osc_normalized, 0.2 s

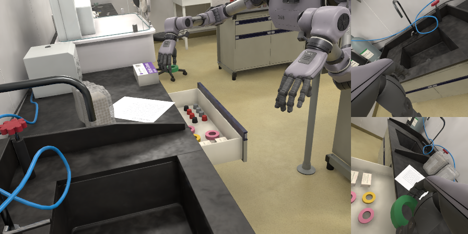R 462 -438 918, 0 0 -100, 82 57 0, 64, tips 15 6 124, 24 86 126, 5 85 125, -14 80 122, -35 80 110. L 593 425 1050, 0 0 -100, -100 0 0, 96, tips 15 12 123, 26 -105 124, 5 -106 125, -16 -106 122, -40 -102 103. Base. Camera 1301 954 1437, -46 -77 -44, -83 55 -9

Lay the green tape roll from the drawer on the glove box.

[0.042, -0.177, -0.001, 0.000, 0.001, -0.208, -0.02, 0.000, 0.000, 0.000, 0.000, 0.000, 0.000, 0.000, 0.000, 0.000, 0.000, 0.000, 0.000, 0.000, 0.000, 0.000, 0.000, 0.000, 0.000, 0.000, 0.000, 0.000, -1.00, 0.000, 0.000, 0.000, 0.000, 0.000, 0.000, 0.000, 0.000, 0.000, 0.000, 0.000, 0.000, 0.000, 0.000, 0.000, 0.000, 0.000, 0.000]
